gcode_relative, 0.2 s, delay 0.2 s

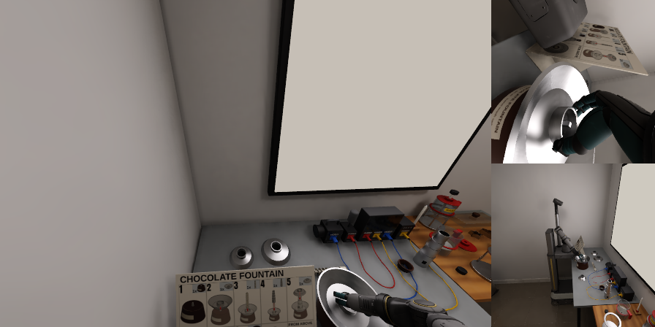R 271 -206 116, 42 -16 -89, 37 93 1, 53, tips 13 7 105, 18 73 106, 4 73 106. Base. Camera 29 153 784, 88 -5 -47, -6 -100 0

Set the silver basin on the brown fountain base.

G91 G1 X0.0 Y0.0 Z0.0 A0.0 B0.0 C0.0 S68.9
M100 (thumb) -0.1 -5.8 0.0
M100 (index) 0.0 6.1 0.0
M100 (middle) 0.0 5.1 0.0
